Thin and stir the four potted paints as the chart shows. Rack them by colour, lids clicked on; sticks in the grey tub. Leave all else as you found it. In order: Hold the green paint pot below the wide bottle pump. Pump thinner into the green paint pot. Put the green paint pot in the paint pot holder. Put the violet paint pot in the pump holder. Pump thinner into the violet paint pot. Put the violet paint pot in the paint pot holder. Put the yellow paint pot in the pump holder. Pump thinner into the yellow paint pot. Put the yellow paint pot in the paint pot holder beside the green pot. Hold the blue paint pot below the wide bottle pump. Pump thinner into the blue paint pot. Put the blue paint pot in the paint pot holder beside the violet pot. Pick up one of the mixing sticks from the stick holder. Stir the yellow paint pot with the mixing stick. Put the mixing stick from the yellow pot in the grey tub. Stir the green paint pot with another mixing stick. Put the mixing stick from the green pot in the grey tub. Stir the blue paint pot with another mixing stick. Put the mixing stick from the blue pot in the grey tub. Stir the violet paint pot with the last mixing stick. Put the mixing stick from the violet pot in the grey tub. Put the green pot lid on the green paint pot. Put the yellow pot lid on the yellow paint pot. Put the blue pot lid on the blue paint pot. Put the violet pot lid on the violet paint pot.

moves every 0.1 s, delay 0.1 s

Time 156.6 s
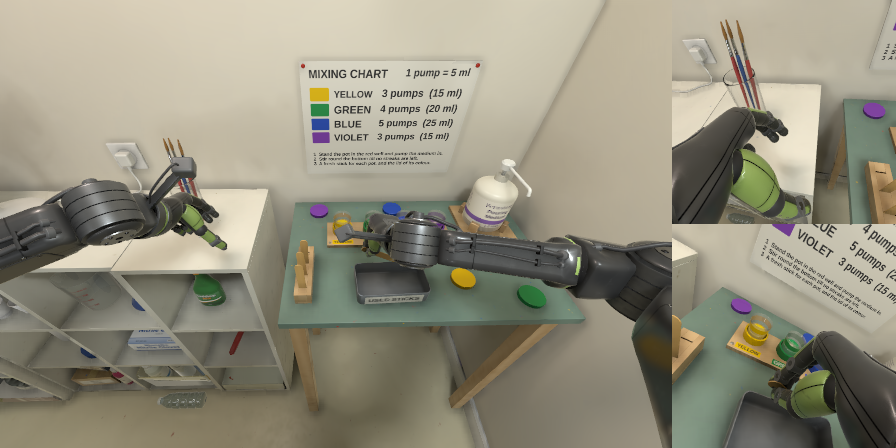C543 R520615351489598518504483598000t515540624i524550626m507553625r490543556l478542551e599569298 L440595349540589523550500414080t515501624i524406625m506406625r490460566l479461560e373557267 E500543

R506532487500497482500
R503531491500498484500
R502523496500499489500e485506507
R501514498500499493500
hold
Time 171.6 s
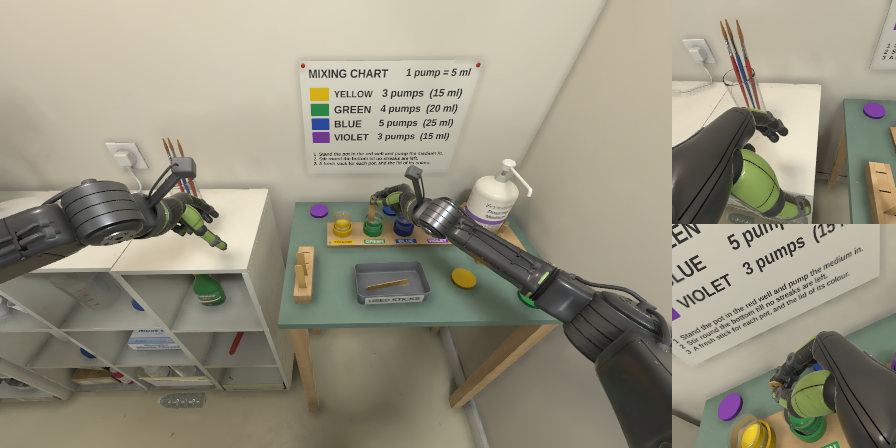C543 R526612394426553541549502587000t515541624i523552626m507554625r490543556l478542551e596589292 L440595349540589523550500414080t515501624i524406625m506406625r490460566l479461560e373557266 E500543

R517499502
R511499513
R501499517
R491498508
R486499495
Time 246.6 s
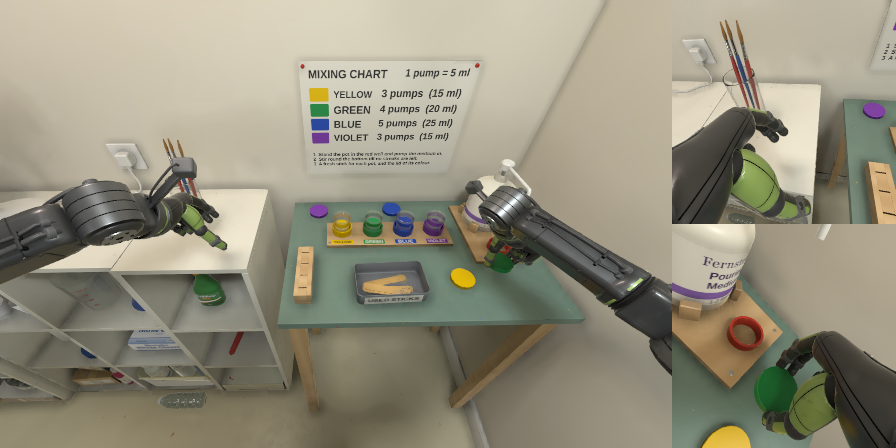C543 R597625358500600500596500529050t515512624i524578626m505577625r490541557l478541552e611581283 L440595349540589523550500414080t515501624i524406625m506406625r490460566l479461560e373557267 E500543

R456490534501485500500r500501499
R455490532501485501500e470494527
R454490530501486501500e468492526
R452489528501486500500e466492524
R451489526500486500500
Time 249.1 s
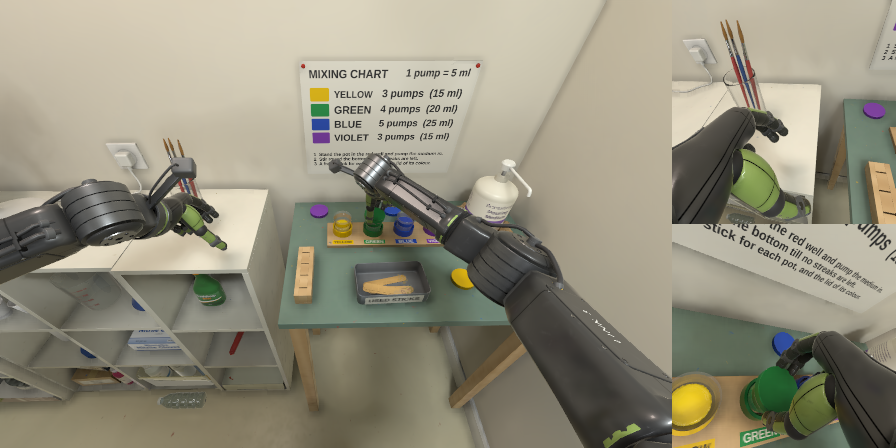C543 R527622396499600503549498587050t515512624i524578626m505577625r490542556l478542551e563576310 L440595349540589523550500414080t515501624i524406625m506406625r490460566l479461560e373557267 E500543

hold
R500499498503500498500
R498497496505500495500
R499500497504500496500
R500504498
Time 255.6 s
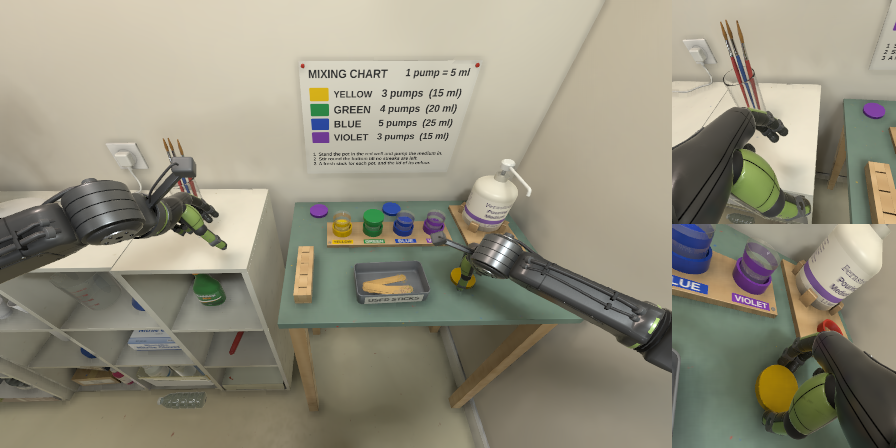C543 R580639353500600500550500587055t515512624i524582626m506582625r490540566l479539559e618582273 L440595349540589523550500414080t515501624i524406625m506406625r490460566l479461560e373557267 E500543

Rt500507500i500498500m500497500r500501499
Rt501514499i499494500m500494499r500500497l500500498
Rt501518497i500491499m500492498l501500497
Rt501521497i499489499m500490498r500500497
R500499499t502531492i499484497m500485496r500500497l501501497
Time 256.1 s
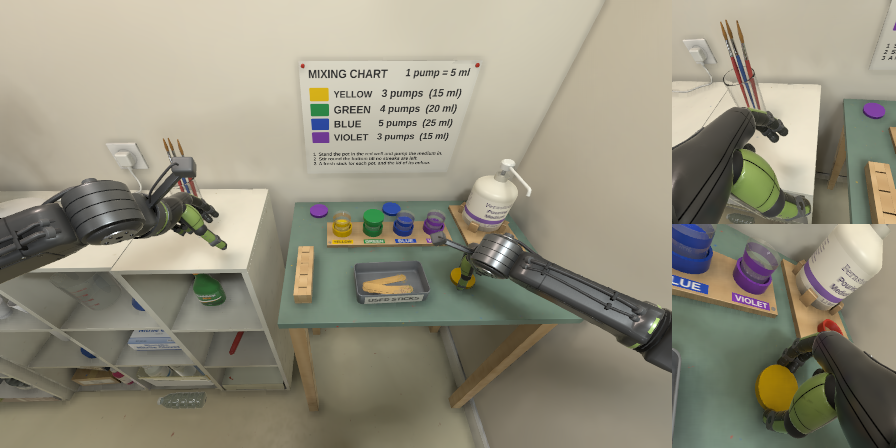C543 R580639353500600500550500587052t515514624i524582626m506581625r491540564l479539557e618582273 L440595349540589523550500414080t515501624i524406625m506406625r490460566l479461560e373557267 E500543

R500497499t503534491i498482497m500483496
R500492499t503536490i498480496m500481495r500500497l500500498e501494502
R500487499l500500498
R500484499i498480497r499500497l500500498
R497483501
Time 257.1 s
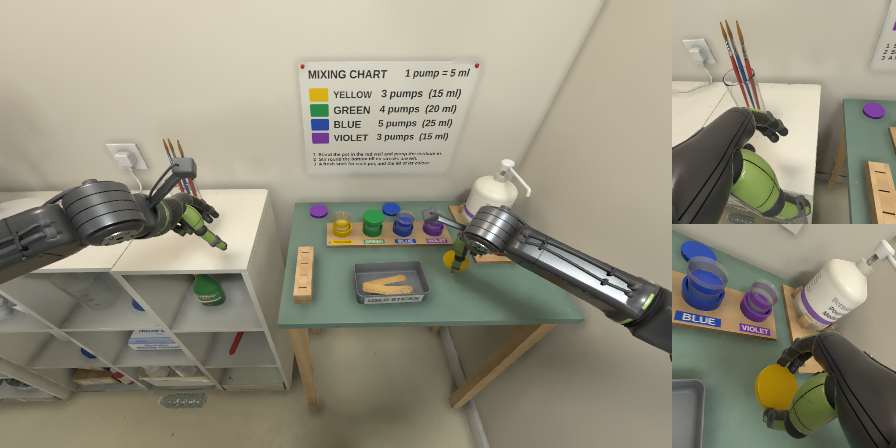C543 R571625358500600500547500588050t515515624i524581625m506580625r491541557l479540551e614579280 L439595349540589523550500414080t515501624i524406625m506406625r490460566l479461560e373557267 E500543

R454486525500498500500e463499536
R454489524500498500500e461496534
R453490524500498500500
R453491525501498500500
R453492525501498500500
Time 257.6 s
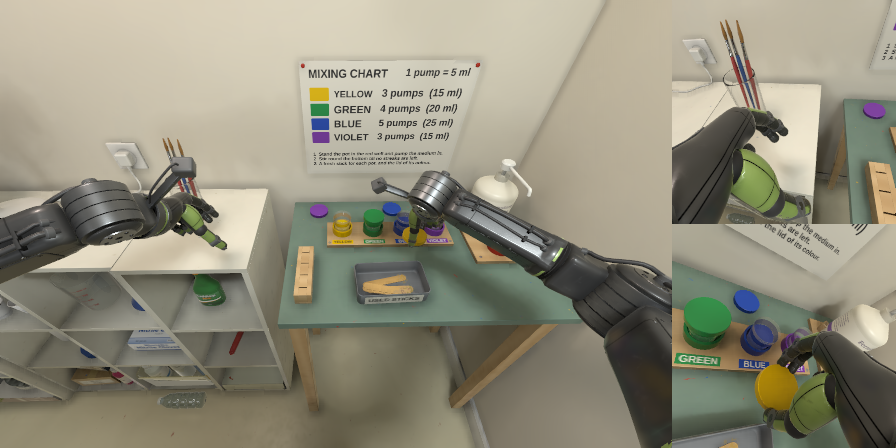C543 R547618371500600499544501590050t515515624i524581625m506580625r490542556l478541551e594579298 L440595349540589523550500414080t515501624i524406625m506406625r490460566l479461560e373557267 E500543

R454492525500498500500
R454491525500498501500
R454492524501498501500
R454494524501498500500e445483513
R457497523501498500500
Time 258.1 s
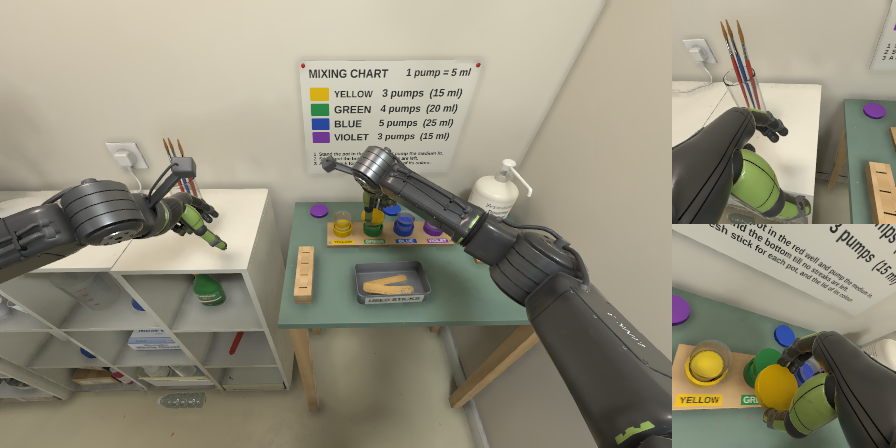C543 R521614385500600499541501591050t515515624i524581625m506580625r490542556l478541551e568575309 L440595349540589523550500414080t515501624i524406625m506406625r490460566l479461560e373557266 E500543

R463500520501498500500
R475505513501498501500e461487501
R488507507e479491499
R498504503
hold
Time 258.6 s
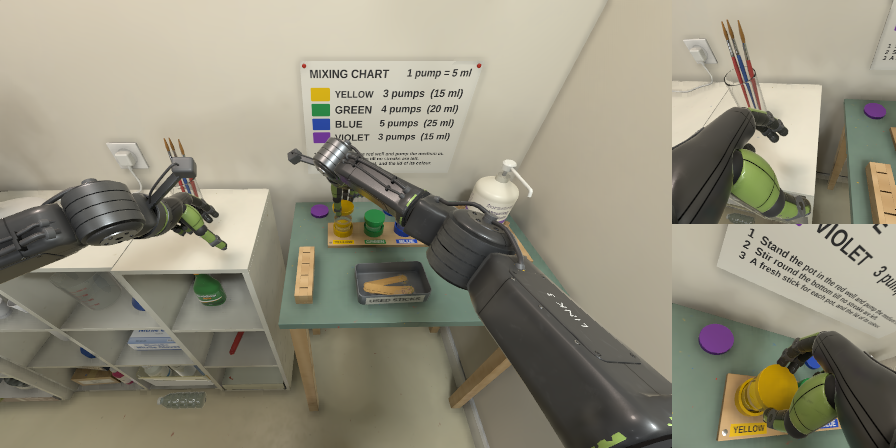C543 R505615395500600499538500592050t515515624i524581625m506580625r490542556l478541551e546567311 L440595349540589523551500414080t515501624i524406625m506406625r490460566l479461560e374557267 E500543

hold
hold
R503505497503500501500t504536490m499482496r500501500
R504511496505500502500
R504515496504500502500
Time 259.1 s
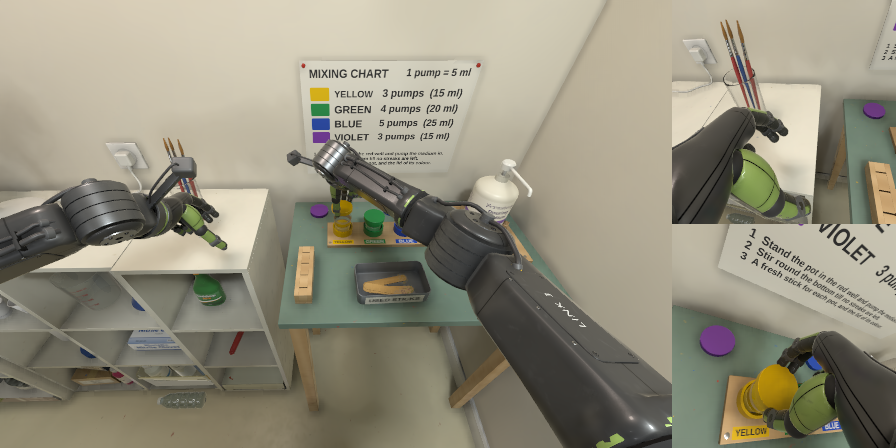C543 R504616395499600502538499592050t515515624i524581625m506580625r490542556l478541551e547568311 L440595349540589523550500414080t515501624i524406625m506406625r490460566l479461560e374557267 E500543

R503513498
R502510499e497502499
R500506499e496499500
R501504498
hold
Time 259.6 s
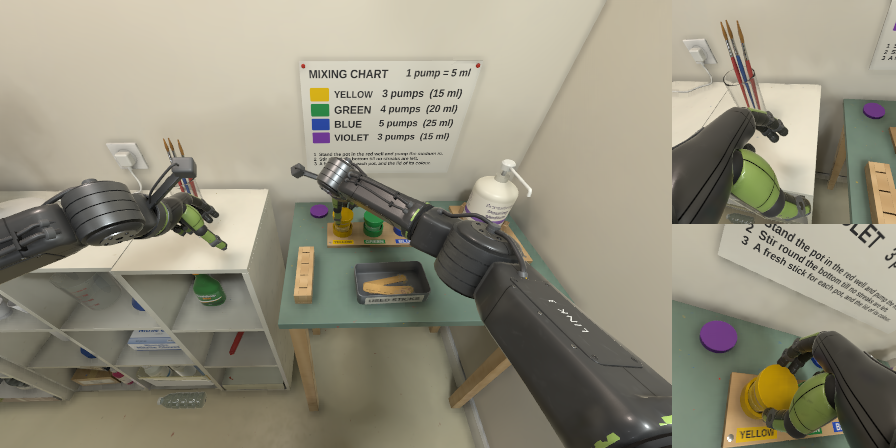C543 R505622395498600505538496592050t516515624i524581625m505580625r490543556l478541551e549571311 L440595349540589523550500414080t515501624i524406625m506406625r490460566l479461560e374557267 E500543

hold
hold
R501499499
R500497498
R499500498501500500500
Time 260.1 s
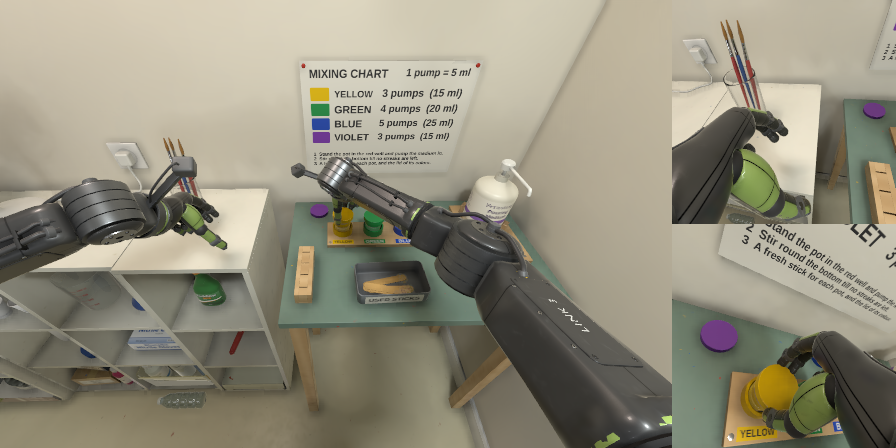C543 R505622395498600505538497592050t516515624i524581625m505580625r490543556l478541551e549571311 L440595349540589523550500414080t515501624i524406625m506406625r490460566l479461560e374557267 E500543

R500503498
R502504498
hold
Rt502536490m501483496
hold
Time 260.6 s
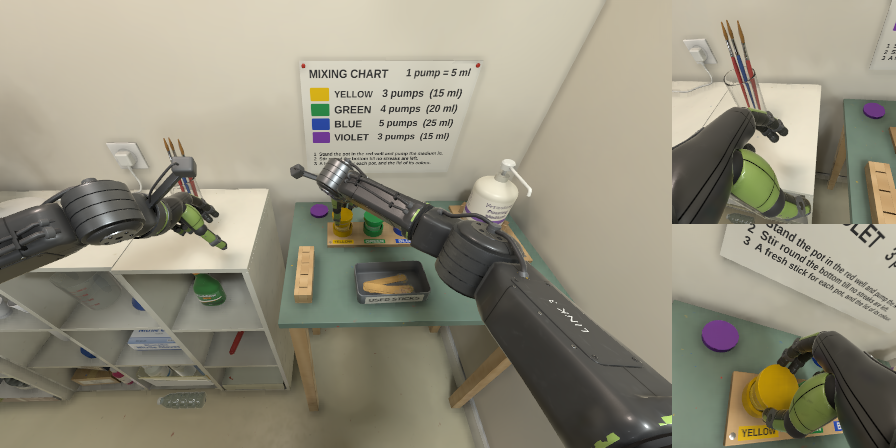C543 R505622394497600506538496593050t516515624i524581625m505580625r490543556l478541551e550572312 L440594349540589523550500414080t515501624i524406625m506406625r490460566l479461560e374557267 E500543

R501502499
R503499499500500501500
R504497500500500502500
R504500500
R501503499500500500500
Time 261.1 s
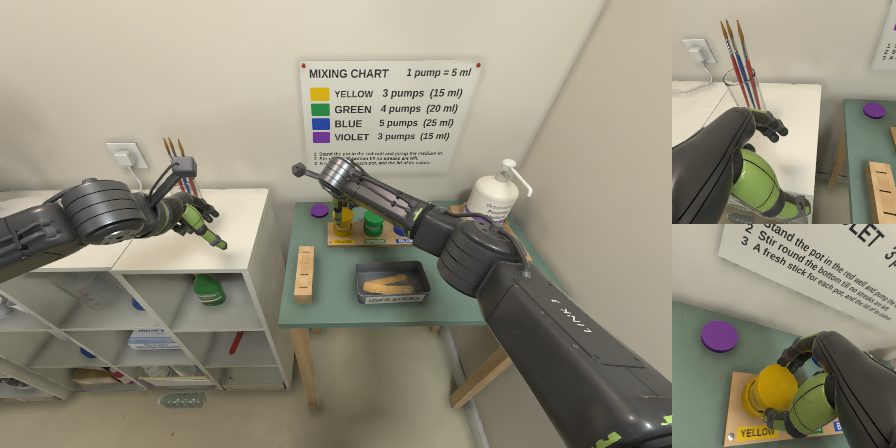C543 R505622394496600505538497593050t515515624i524581625m506580625r490543556l478541551e551571311 L440595349540589523550500414080t515501624i524406625m506406625r490460566l479461560e374557267 E500543

R501503498
hold
R502503499
hold
hold
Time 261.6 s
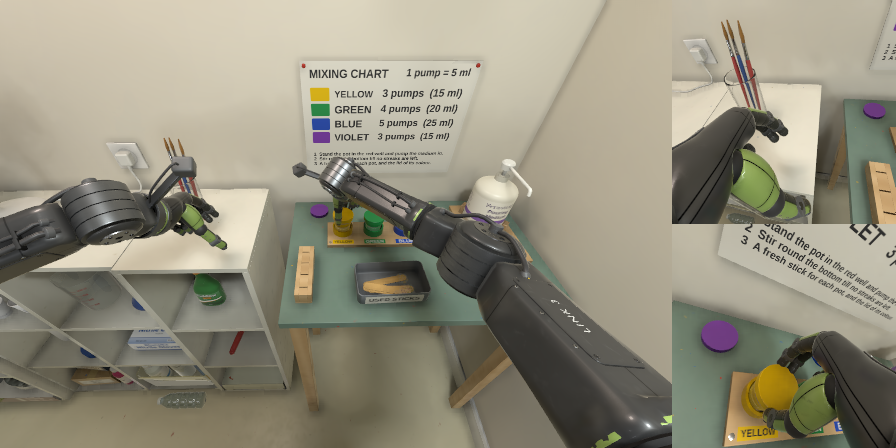C543 R505622395496600505538497593050t515515624i524581625m506580625r490543556l478541551e550572311 L440594349540589523550500414080t515501624i524406625m506406625r490460566l479461560e374557267 E500543

R501498498
R500495497
R500498497501500499500
R501502498
R501503498
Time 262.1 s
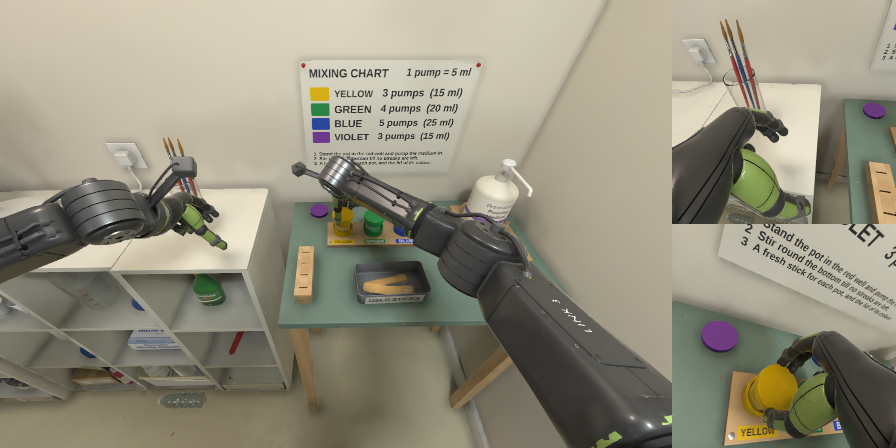C543 R505621394496600505538497593050t515515624i524581625m506580625r490543556l478541551e551571311 L440595349540589523550500414080t515501624i524406625m506406625r490460566l479461560e374557267 E500543

hold
hold
hold
R501503498
R501507498
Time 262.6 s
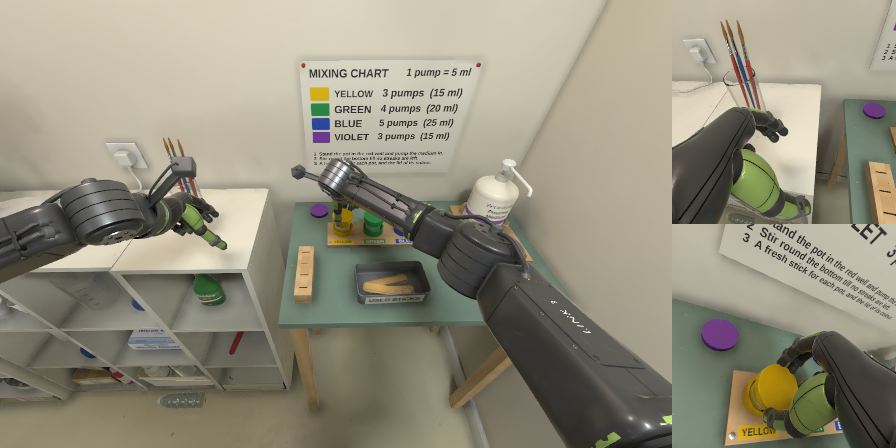C543 R505623394497600505538496593050t515515624i524581625m506580625r490543556l478541551e551572311 L440594349540589523550500414080t515501624i524406625m506406625r490460566l479461560e374557267 E500543

R501509498
R502511498
R502511498
hold
R501505498
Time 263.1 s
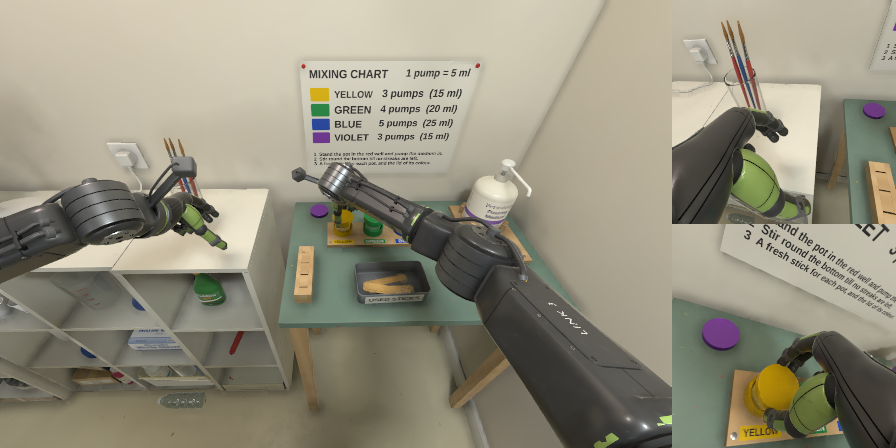C543 R505624395497600506538496593050t515515624i524581625m506580625r490543556l478541551e550573311 L440594350540589523550500414080t515501624i524406625m506406625r490460566l479461560e374557268 E500543

R502499498
R501493498
R501489498
R501489498
hold
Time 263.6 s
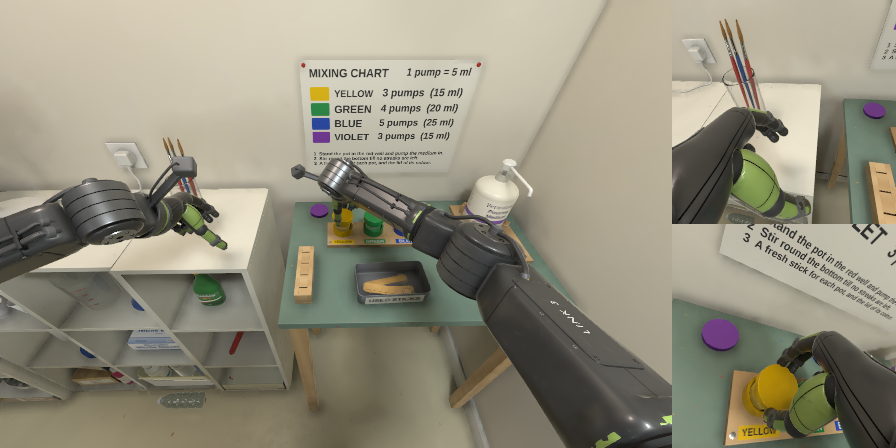C543 R505622394497600505538497593050t515515624i524581625m506580625r490543556l478541551e551572311 L440595349540589523550500414080t515501624i524406625m506406625r490460566l479461560e374557266 E500543

hold
hold
R501505499t503528494i498485498m500486497
R501510499t501510499i499495500m500495499
R501508499t500499500i500501500m500501500
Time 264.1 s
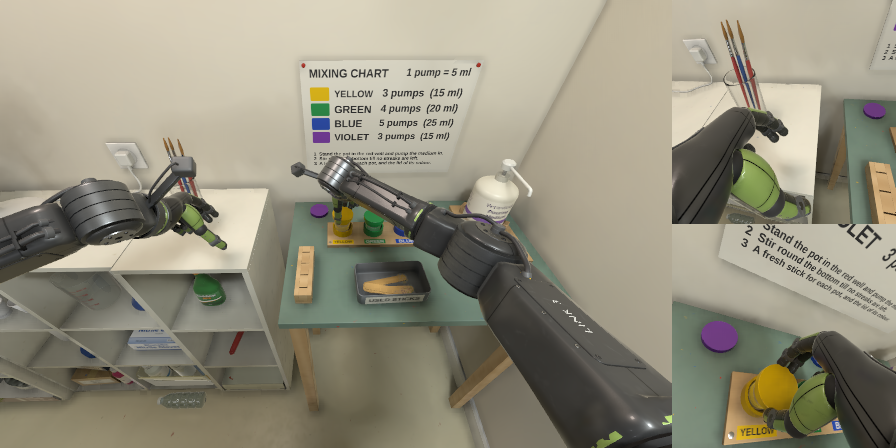C543 R505622394497600505538496593050t515515624i524581625m506580625r490543556l478541551e551572311 L440594349540589523550500414080t515501624i524406625m506406625r490460566l479461560e374557266 E500543

R501501498t500497500i500503500m500503500
R502499498t499496500i500505500m500505500
R502497498t500482499i500517500m500517500r500498503l500500503
R501491499t500482499i500514500m500517500r500499503l500499503
R501486499t500488499m500510499r500498507l501498506
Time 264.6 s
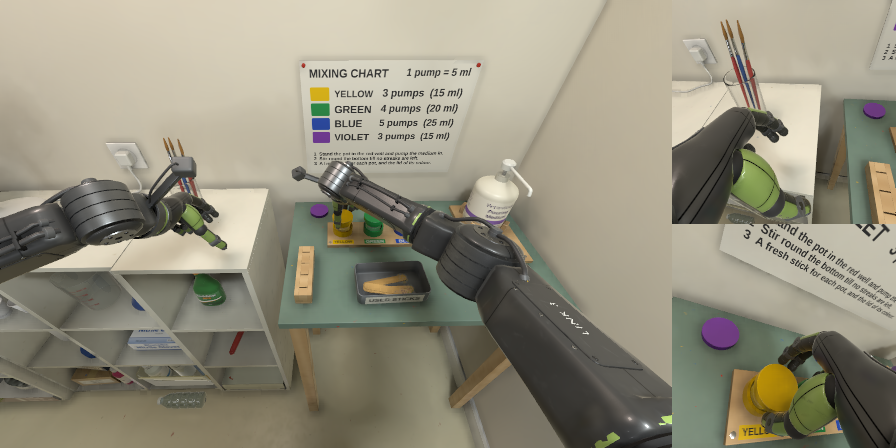C543 R505623394497600505538496593067t515507625i524590626m506589626r490542557l478541551e551573311 L440595349540589523550500414080t515501624i524406625m506406625r490460566l479461560e374557267 E500543

R505486497500501500500t500497500r500500504l500499504
R511488495500503500500m500499500r500500504l500500503e509494502
R522489491500505500500r500500502l500500502e522495501
R533489486500506500500r500500502
R542490482499508500500
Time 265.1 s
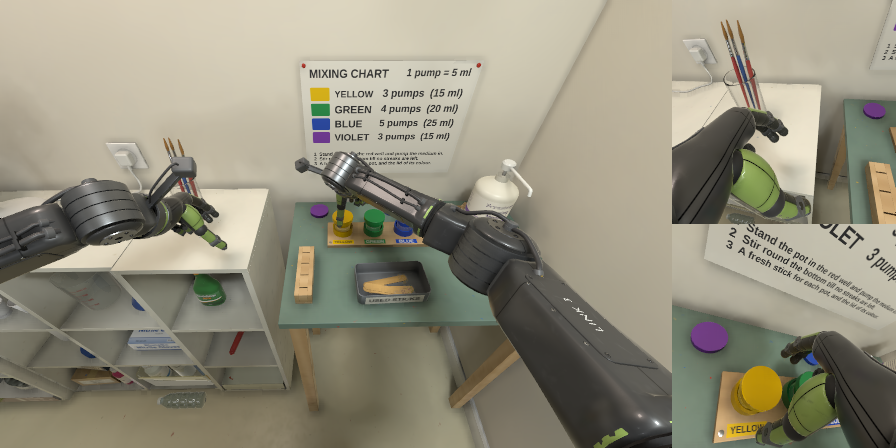C543 R510617392497600506542496591088t515495624i524598626m506598625r490541564l478540557e557570311 L440595349540589523550500414080t515501624i524406625m506406625r490460566l479461560e374557266 E500543

R547490481499509500500r500499501l501500501
R549491480499508500500r500499501
R550491480499508500500
R550492479498509500500l500500501e539499487
R549493479498509500500e537497486
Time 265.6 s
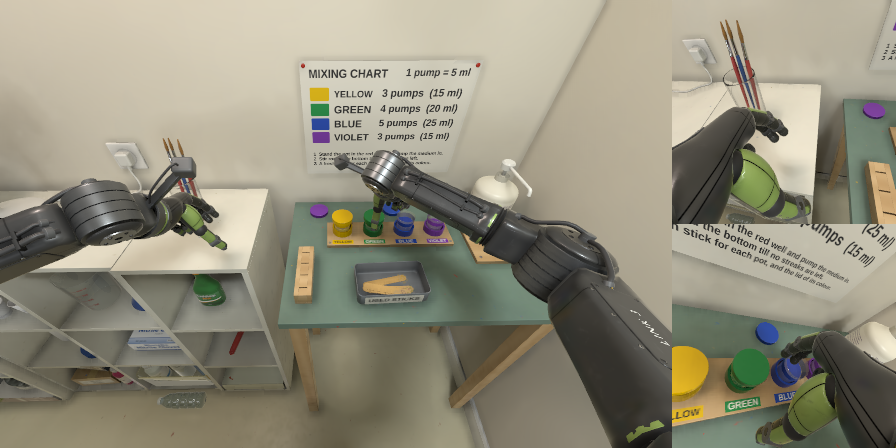C543 R533613383498600505555497584088t515495624i524598626m506598625r490540566l479539559e579572307 L440595349540589523550500414080t515501624i524406625m506406625r490460566l479461560e373557266 E500543

R549492480499509500500e536496484
R550493480499509500500e535497482
R549492480499508500500e533496481
R549492480499508500500
R549492480499509500500
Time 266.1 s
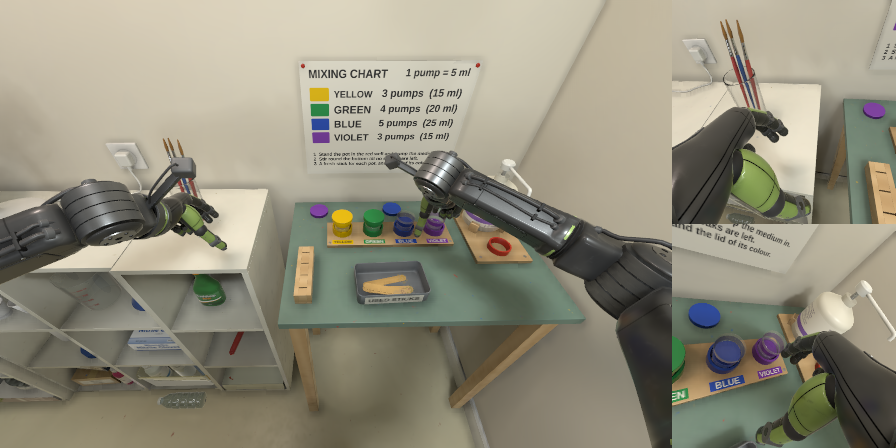C543 R559610372498600504567498574088t515495624i524598626m506598625r490540566l479539560e599570298 L440595349540589523550500414080t515501624i524406625m506406625r490460566l479461560e373557266 E500543

R548493480499509499500
R543493481499508499500
R538494484499506500500
R527495489499504500500
R517497492499503500500e508495492
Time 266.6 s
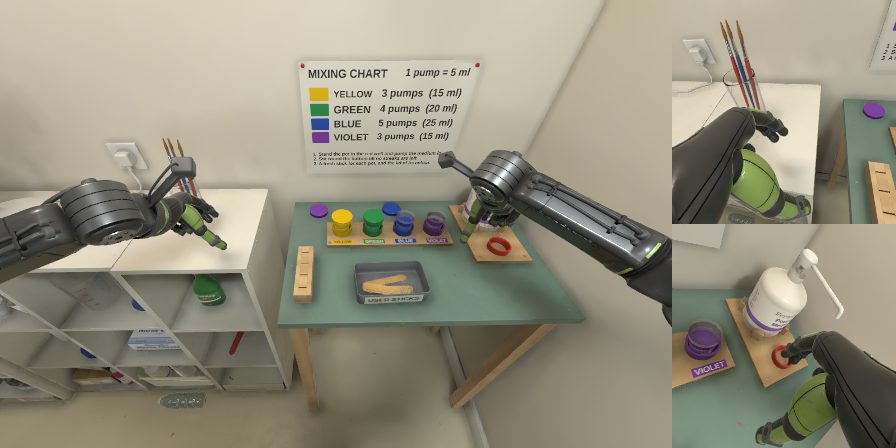C543 R583606363499600503578499563088t515495624i524598626m506598625r490540566l479539560e613568286 L440595349540589523550500414080t515501624i524406625m506406625r490460566l479461560e373557267 E500543

R507498496e504494497
Re501499499
hold
hold
B500500501
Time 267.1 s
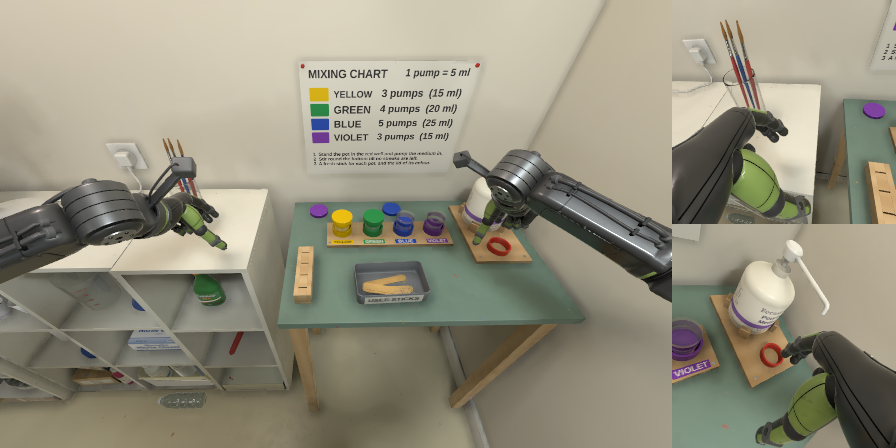C543 R587606361499600502579500561088t515495624i524598626m506598625r490540566l479539560e616567284 L440595349540589523550500414080t515501624i524406625m506406625r490460566l479461560e373557267 E500543

B504501509
B511503524
B519506541
B524508555
B528509564
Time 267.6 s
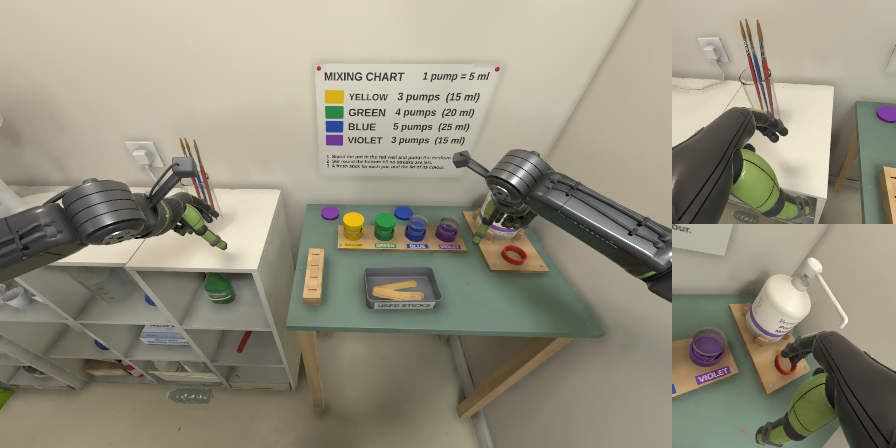C543 R587606362498600503579500561088t515495624i524598626m506598625r490540566l479539560e615567285 L439594350539589523550500414080t515501624i524406625m506406625r490460566l479461560e372558269 E500543

B530510567
R500498498 B530510566
B526509560
B521506548
B514504532
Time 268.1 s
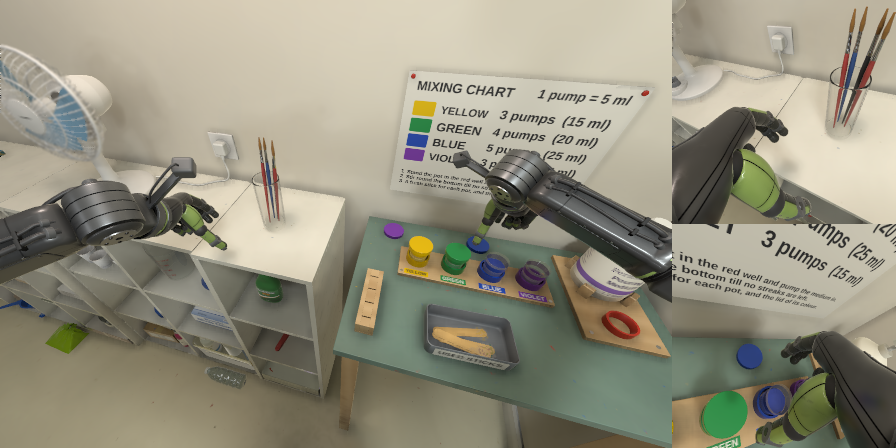C543 R587606361499600502579500561088t515495624i524598626m506598625r490540566l479539560e616567283 L440595349540589523550500414080t515501624i524406625m506406625r490460566l479461560e373557266 E500543

R502498496501500500500 B507502516
hold
hold
hold
hold
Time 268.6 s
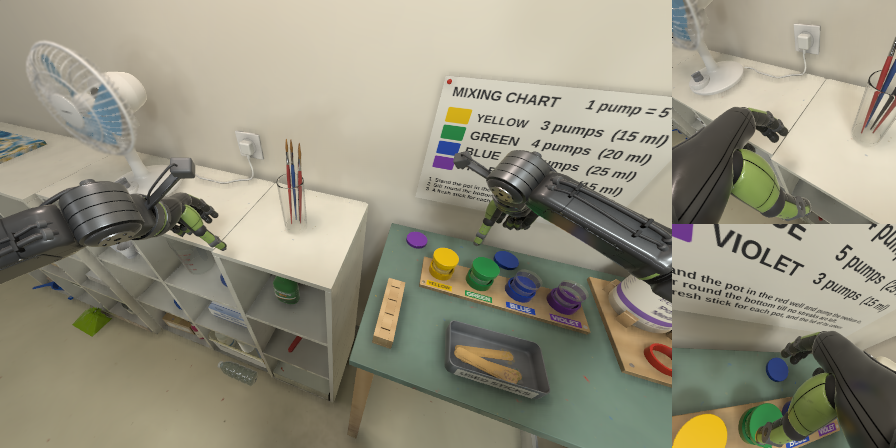C543 R587605360499600503579499561088t515495624i524598626m506598625r490540566l479539560e616567283 L440594349540589523550500414080t515501624i524406625m506406625r490460566l479461560e373557266 E500543

hold
hold
hold
hold
hold
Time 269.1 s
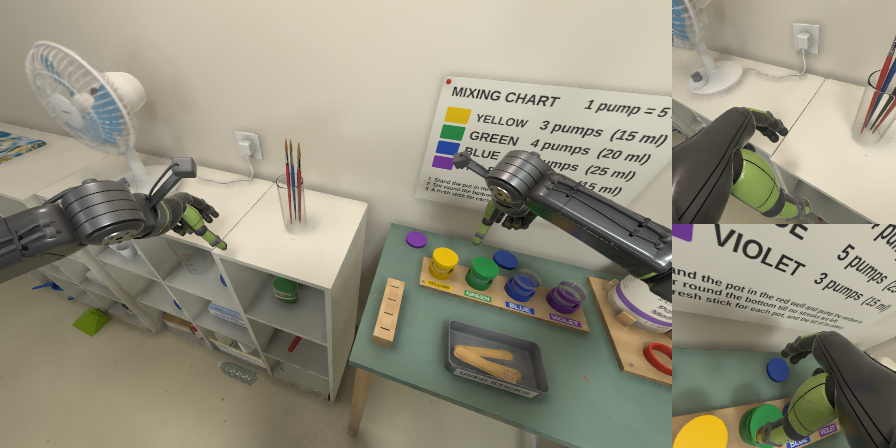C543 R587606361499600502579499561088t515495624i524598626m506598625r490540566l479539560e616567283 L440595349540589523550500414080t515501624i524406625m506406625r490460566l479461560e373557266 E500543

R502501493500501500500t500501500i500499500m500499500
R505504486500503500500
R511508475500506500500
R520513469499509500500
R532516484499511500500
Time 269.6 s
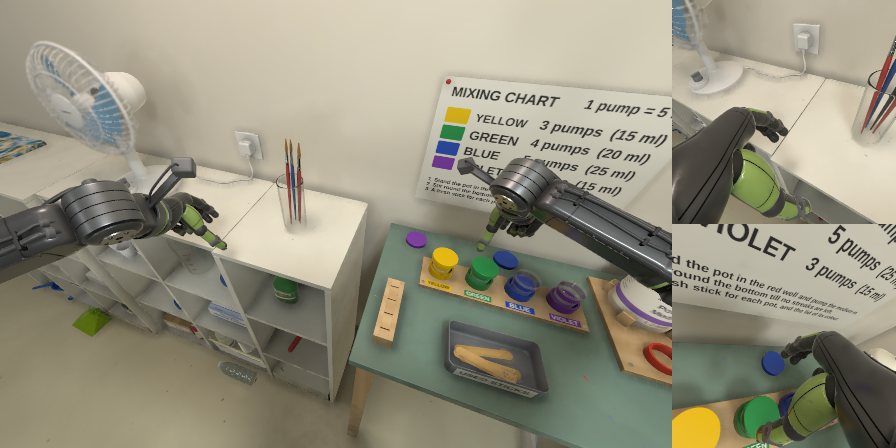C543 R590608355499600503582499557086t515496624i524597626m506597625r490540566l479539560e619568279 L440595349540589523550500414080t515501624i524406625m506406625r490460566l479461560e373557266 E500543

R540517506499513500500
R541516526499512500500
R536517536499510500500
R528523534499509500500e482506522
R520528524500509499500
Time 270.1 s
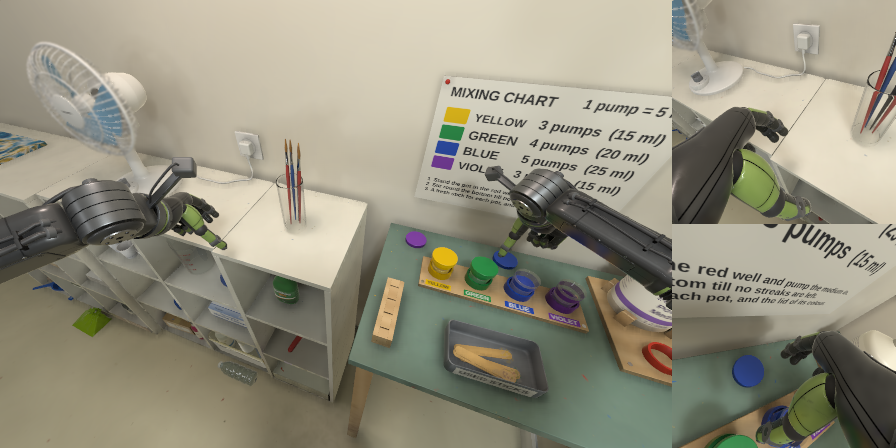C543 R609617361499600500592501539086t515496624i524597626m506597625r490540566l479539560e618570279 L439595350540589523550500414080t515501624i524406625m506406625r490460566l479461560e373557267 E500543

R511524513501507499500
R504518504
R500508501501501500500
R500502499
hold
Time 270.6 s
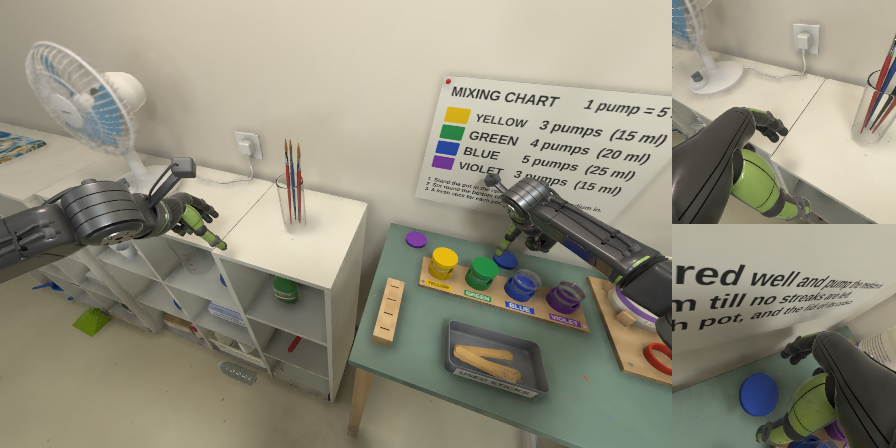C543 R615629367500600500595500530086t515496624i524597626m506597625r490540566l479539560e612574285 L440595349540589523550500414080t515501624i524406625m506406625r490460566l479461560e373557267 E500543

hold
hold
hold
R498505500t500506500i500496500m500495500
R497512501
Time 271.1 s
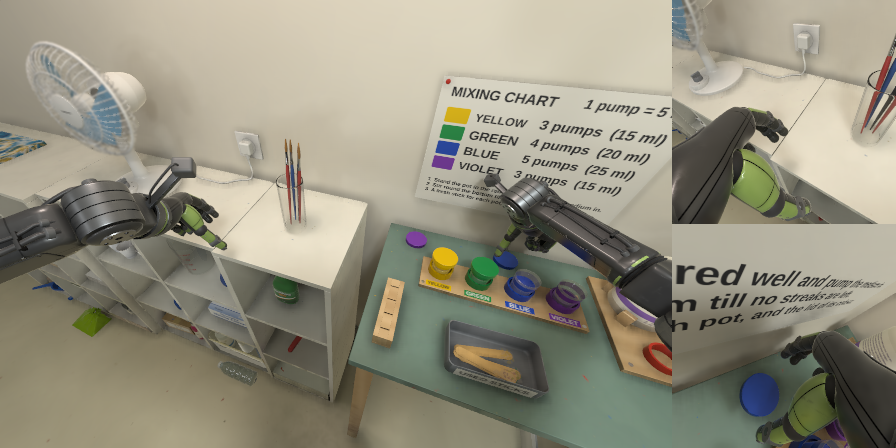C543 R615629367500600500596500530086t515496624i524597626m506597625r490540566l479539560e612574285 L439595349540589523550500414080t515501624i524406625m506406625r490460566l479461560e373557267 E500543

R498517501t500505500i500496500m500495500
R499517501500500499500t500505500i500496500m500495500
R499515500t500505500i500496500m500495500
R499512499t500505500i500496500m500495500
R500508499t500505500i500496500m500495500
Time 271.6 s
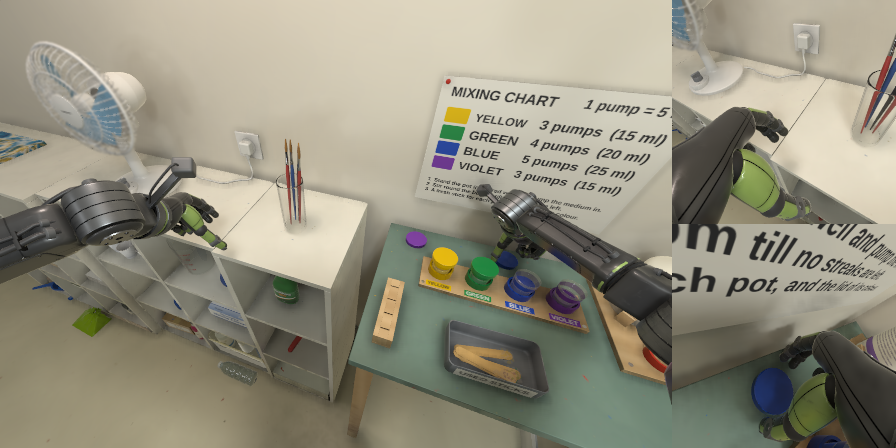C543 R614637368500600500595500530069t515505624i524590626m506589625r490540566l479539560e610578286 L440595349540589523550500414080t515501624i524406625m506406625r490460566l479461560e373557267 E500543

R500505499t500505500i500496500m500495500
Rt500505500i500496500m500495500
Rt500504500i500496500m500495500
Rt500504500i500496500
Rt500504500i500496500m500495500
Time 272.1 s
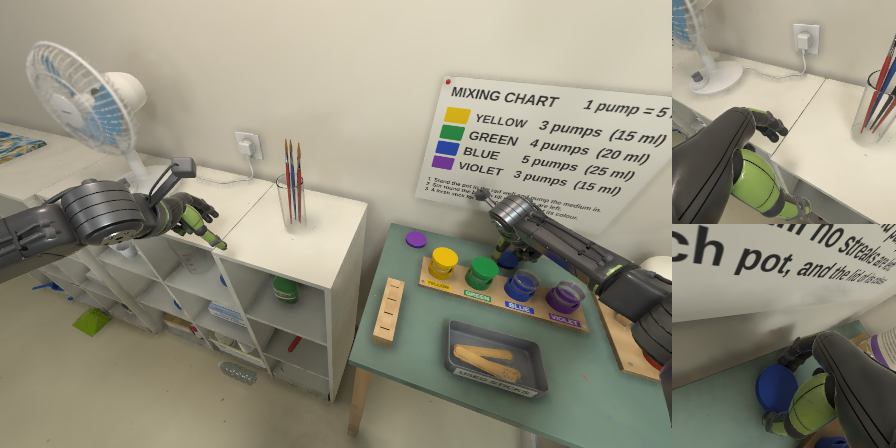C543 R614639369501600501595499530057t515512624i524584626m506584625r490540566l479539560e609579286 L440595349540589523550500414080t515501624i524406625m506406625r490460566l479461560e373557267 E500543

Rt500499500i500495500m500500501
hold
Rt500506500i500498500m500497500l500500499
Rt501515499i499497499m500494499r500500497l500500497
Rt502522497i499493499m500490498l501500497
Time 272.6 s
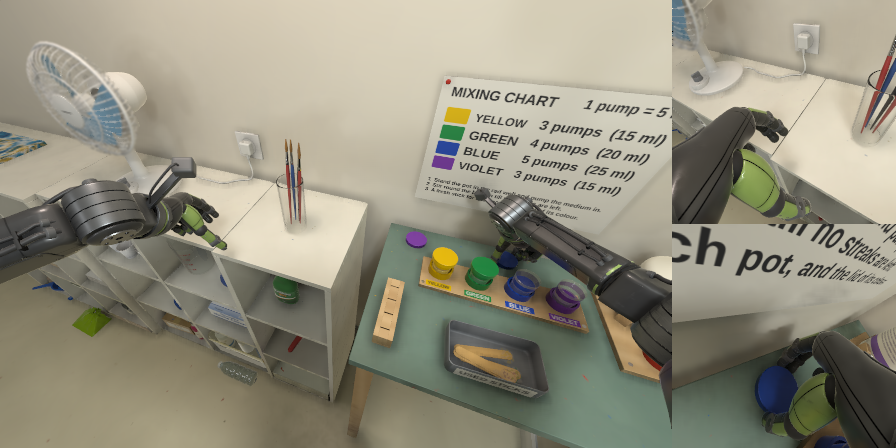C543 R614639369501600501595499530055t515511624i524580626m506582625r490540566l478539559e609579286 L440595349540589523550500414080t515501624i524406625m506406625r490460566l479461560e373557267 E500543

R500500498t503532493i499486498m500485497r500500497
R500499498t503535491i499483498m500483496r500500497l501501498
R500494499t503536490i498481497m500481495l500500498
R500487499i498480497r500500497l500500498
R500482499m500481495r500501497l500500498
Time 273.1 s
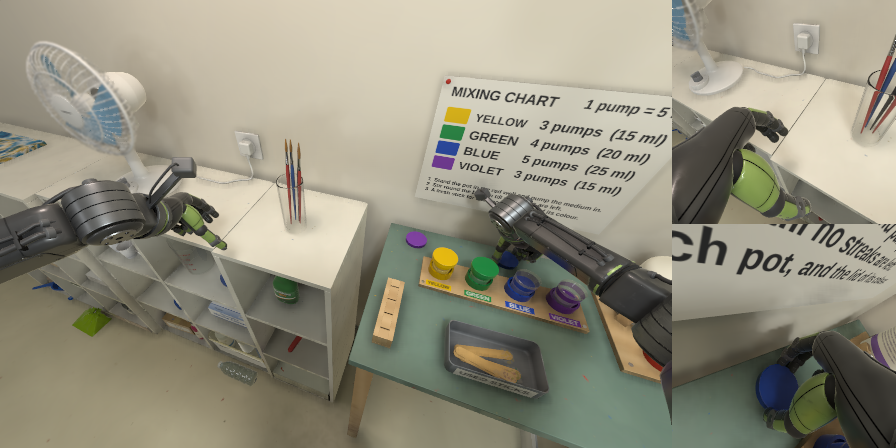C543 R614638368500600500595500530050t515515624i525581625m506581625r490540561l479540555e609578286 L440595349540589523550500414080t515501624i524406625m506406625r490460566l479461560e373557267 E500543

R500480497500499500500l500501498
R499469494500497500500e510485496
R497458489500496500500r500501498l500501498
R493458475500495500500
R489467461499494500500
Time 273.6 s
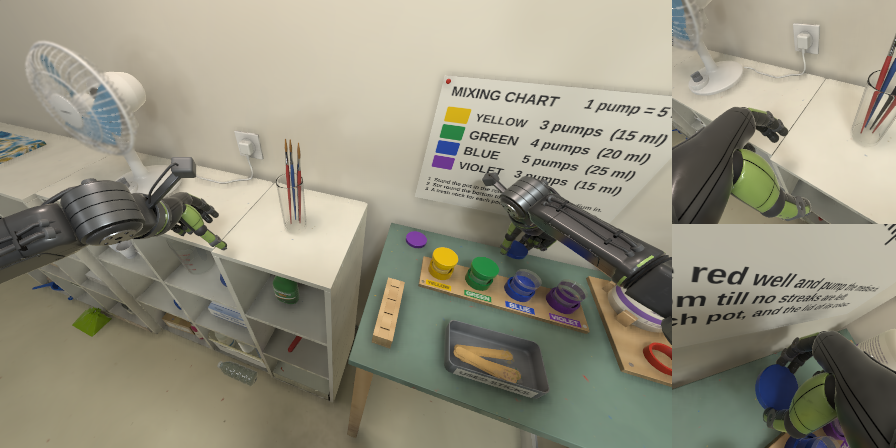C543 R613624366501600501594499533050t515515624i525580625m506581625r490541558l478541553e614572283 L440595349540589523550500414080t515501624i524406625m506406625r490460566l479461560e373557266 E500543

R489480453499495500500i497481497r499501499l500501499
R490491453500496501500
R494497464500497501500
R499498478499498500500
R501499490
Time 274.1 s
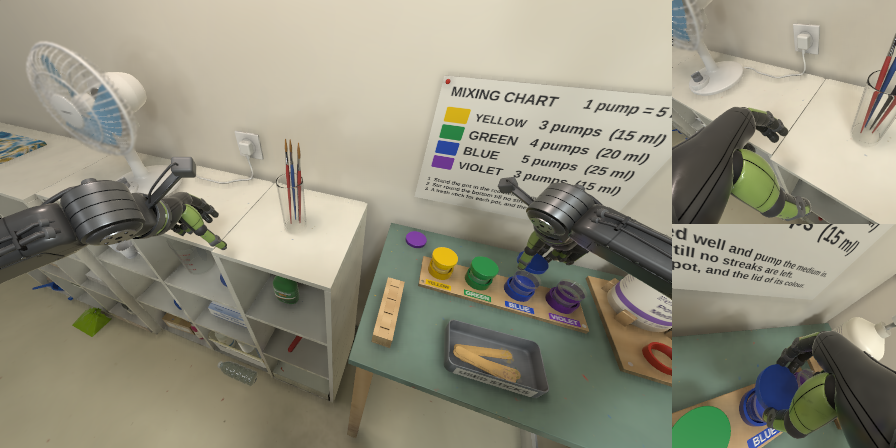C543 R608615345500600501591499541050t515515624i525580625m506581625r490542556l478542551e625567268 L439594349540589523550500414080t515501624i524406625m506406625r490460566l479461560e373557267 E500543

hold
hold
hold
R498506497501500501500
R497512496
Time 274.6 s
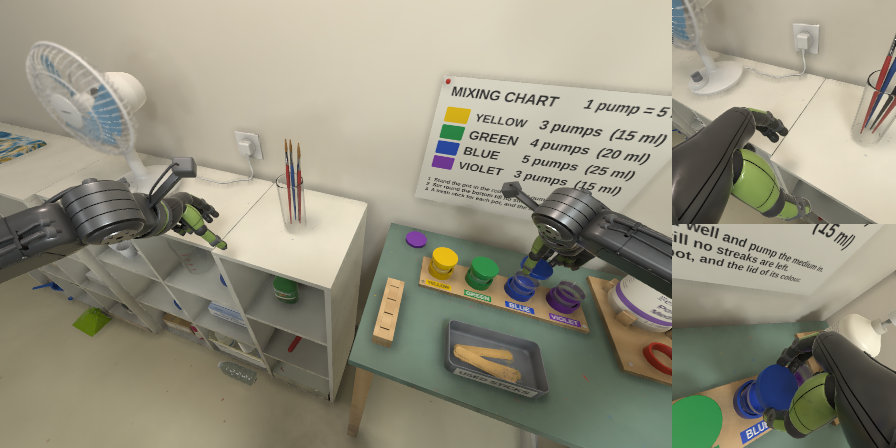C543 R609615343501600500591500541050t515515624i525580625m506581625r489542556l478542551e626567266 L440595349540589523550500414080t515501624i524406625m506406625r490460566l479461560e373557267 E500543

R498514497501500500500
R499512499501500500500
R500510499
R500507499e500499500
R499503499
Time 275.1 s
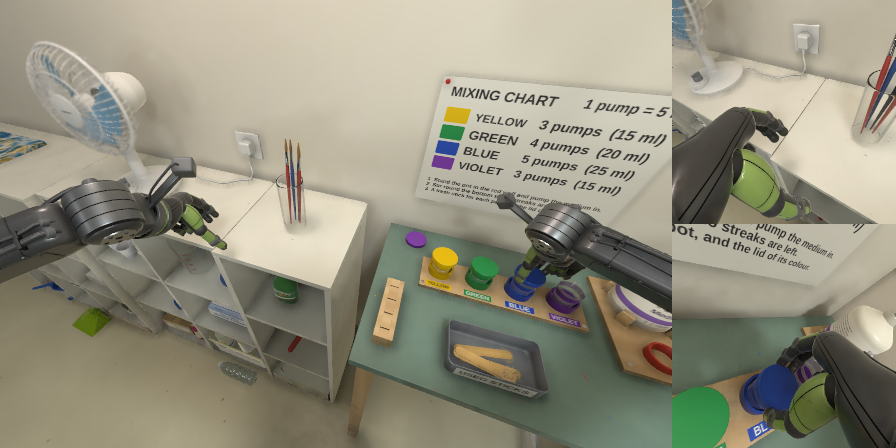C543 R608622342500600501591500541050t515515624i525580625m506581625r489542556l478542551e626569265 L439595349540589523550500414080t515501624i524406625m506406625r490460566l479461560e373557267 E500543

R500500499
hold
hold
hold
hold
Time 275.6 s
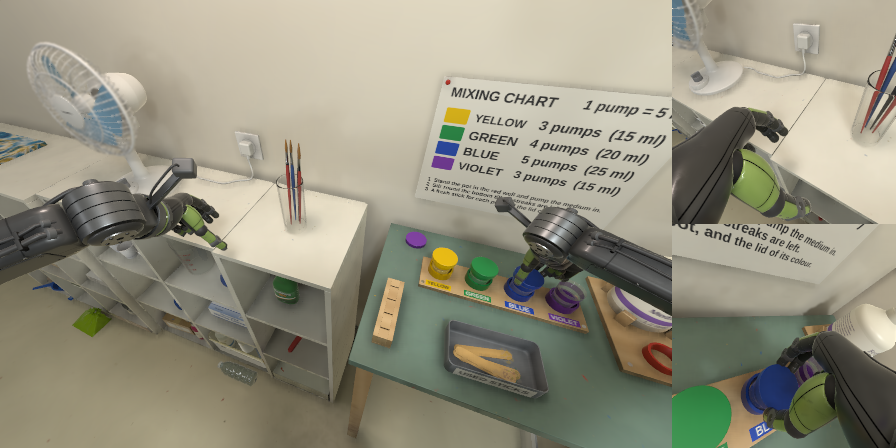C543 R608623342500600501591500541050t515515624i525580625m506581625r489542556l478542551e626569265 L440595349540589523550500414080t515501624i524406625m506406625r490460566l479461560e373557267 E500543

R500503499
R500508499
R499511499
R499513498
R499513498t504537490i497481497m500482497r500501500
